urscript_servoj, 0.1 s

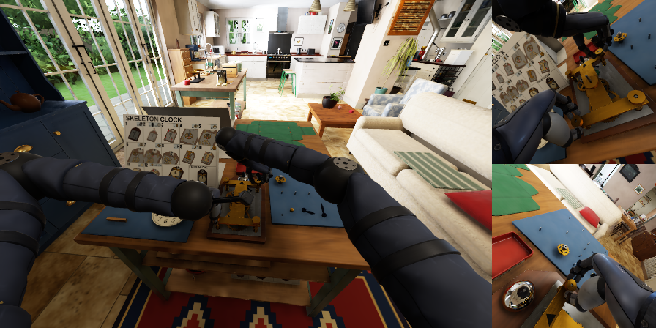R joints 90 -7 -92 52 65 -114 132, 610 -10 85, 0 0 -100, 20 -98 0, 21, tips 15 29 124, 24 64 125, 6 65 125, -10 40 66, -22 39 59. L joints 97 41 -99 135 54 -91 104, 439 117 85, 0 -1 -100, -99 -15 0, 19, tips 14 -29 124, 24 -64 126, 5 -63 125, -10 -43 56, -22 -42 51. Torso joints 581. Base. Camera 137 6 514, 80 5 -60, 6 -100 0
servoj([1.5743, -0.1210, -1.6124, 0.9028, 1.1323, -1.9975, 2.2953]) # right
rq_move(199) # right
set_thumb([0.015, 0.029, 0.124]) # right
set_index([0.024, 0.064, 0.125]) # right
set_middle([0.006, 0.065, 0.125]) # right
set_ring([-0.010, 0.040, 0.066]) # right
set_little([-0.022, 0.039, 0.059]) # right
servoj([1.6942, 0.7108, -1.7301, 2.3504, 0.9507, -1.5961, 1.8158]) # left
rq_move(204) # left
set_thumb([0.014, -0.029, 0.124]) # left
set_index([0.024, -0.064, 0.126]) # left
set_middle([0.005, -0.063, 0.125]) # left
set_ring([-0.010, -0.043, 0.056]) # left
set_little([-0.022, -0.042, 0.051]) # left
set_torso([0.581])
set_base([0.000, 0.000, 0.0000])

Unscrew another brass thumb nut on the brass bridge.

servoj([1.5791, -0.0923, -1.6187, 0.9701, 1.1177, -1.9716, 2.2499]) # right
rq_move(205) # right
set_thumb([0.015, 0.028, 0.124]) # right
set_index([0.023, 0.064, 0.125]) # right
set_middle([0.006, 0.061, 0.125]) # right
set_little([-0.021, 0.039, 0.059]) # right
servoj([1.6958, 0.7426, -1.7324, 2.3586, 0.9372, -1.5334, 1.7143]) # left
rq_move(188) # left
set_thumb([0.015, -0.026, 0.124]) # left
set_index([0.024, -0.068, 0.125]) # left
set_middle([0.005, -0.067, 0.125]) # left
set_little([-0.021, -0.041, 0.051]) # left
